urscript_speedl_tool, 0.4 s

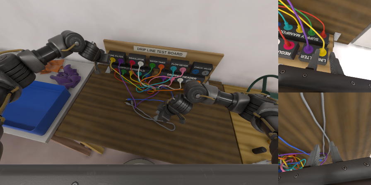R 105 642 300, -38 91 17, -41 0 -91, 28. L -209 507 605, 12 80 59, -98 0 21, 28. Base. Head 0 54. Camera 723, 0 81 58, 100 0 0

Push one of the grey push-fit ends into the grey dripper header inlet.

speedl(in_tool([0.002, 0.002, 0.016, 0.00, 0.00, 0.00]), a=5) # right
rq_move(190) # right
speedl(in_tool([0.006, 0.001, -0.011, 0.00, 0.00, 0.00]), a=5) # left
rq_move(190) # left
set_base([0.000, 0.000, 0.000])
set_head([0.00, 0.00])
